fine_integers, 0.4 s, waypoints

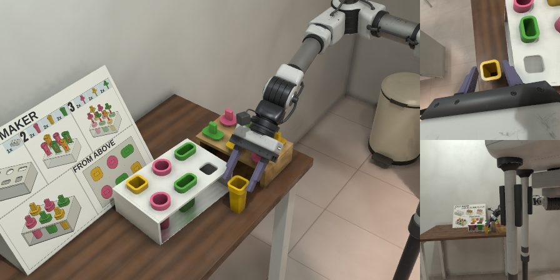R 302 573 92, -37 61 -70, 86 52 0, 55. Base. Camera -527 980 998, 71 -29 -65, -38 -92 -1
30166,57290,9150,-11803,-20928,-4961,5466,0,0,0

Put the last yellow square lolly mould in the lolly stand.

30166,57290,8950,-11799,-20918,-4964,2770,-26,30,1
